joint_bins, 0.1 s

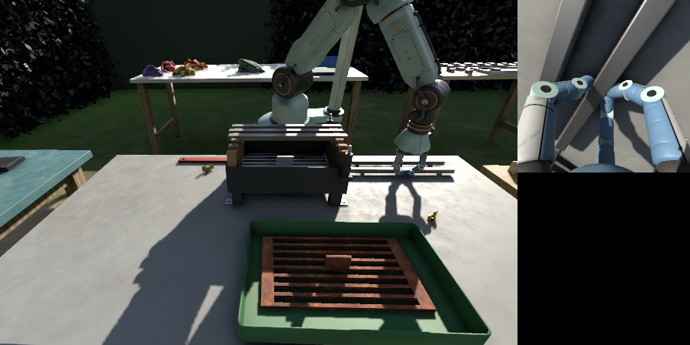R joints -39 27 111 -2 39 49, 298 300 16, -14 2 -99, 98 -14 -14, 12, tips 0 -21 145, 6 9 140, -6 9 140. Torso joints 163. Base. Camera 996 -228 451, -86 8 -50, 10 99 -2

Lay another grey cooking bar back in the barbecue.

128 126 128 128 130 128 0 128 128 128 128 128 128 128 128 128 128 128 128 128
